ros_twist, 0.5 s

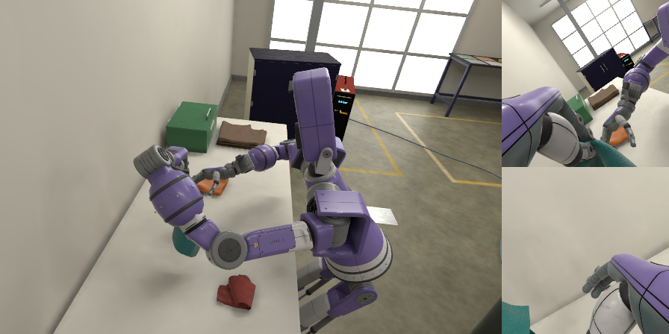R 503 -134 210, 34 87 -36, 93 -36 1, 70, tips 15 4 124, 21 89 126, 4 90 125, -12 89 122. L 526 44 407, -6 -37 -93, 8 92 -37, 0, tips 16 -41 125, 22 -50 126, 5 -49 126, -13 -46 122. Base. Camera 319 872 991, -1 -84 -54, -99 -5 9

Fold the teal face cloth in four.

right_twist: {linear: {x: 0.029, y: 0.022, z: 0.028}, angular: {x: -0.08, y: 0.01, z: 0.47}}
right_gripper: {position: 0.070}
right_thumb: {thumb_x: 0.000, thumb_y: 0.000, thumb_z: 0.000}
right_index: {index_x: 0.000, index_y: 0.000, index_z: 0.000}
right_middle: {middle_x: 0.000, middle_y: 0.000, middle_z: 0.000}
right_ring: {ring_x: 0.000, ring_y: 0.000, ring_z: 0.000}
left_twist: {linear: {x: -0.057, y: -0.002, z: 0.000}, angular: {x: 0.01, y: -0.01, z: 0.06}}
left_gripper: {position: 0.000}
left_thumb: {thumb_x: 0.000, thumb_y: 0.000, thumb_z: 0.000}
left_index: {index_x: 0.000, index_y: 0.000, index_z: 0.000}
left_middle: {middle_x: 0.000, middle_y: 0.000, middle_z: 0.000}
left_ring: {ring_x: 0.000, ring_y: 0.000, ring_z: 0.000}
cmd_vel: {linear: {x: 0.000, y: 0.000}, angular: {z: 0.000}}
